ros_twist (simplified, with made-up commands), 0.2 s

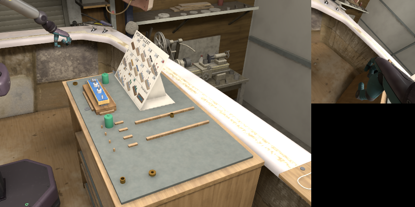R 488 282 128, -1 0 -100, 96 27 0, 23, tips 17 21 107, 17 73 107, 6 43 74, -10 40 67, -22 39 60. Base. Camera 276 -1570 792, 36 78 -52, 91 -42 0

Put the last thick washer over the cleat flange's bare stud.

twist: {linear: {x: -0.006, y: -0.269, z: -0.029}, angular: {x: 0.01, y: 0.00, z: -0.82}}
gripper: {position: 0.023}
thumb: {thumb_x: 0.000, thumb_y: 0.000, thumb_z: 0.000}
index: {index_x: 0.000, index_y: 0.000, index_z: 0.000}
middle: {middle_x: 0.000, middle_y: 0.000, middle_z: 0.000}
ring: {ring_x: 0.000, ring_y: 0.000, ring_z: 0.000}
little: {little_x: 0.000, little_y: 0.000, little_z: 0.000}
cmd_vel: {linear: {x: 0.000, y: 0.000}, angular: {z: 0.00}}
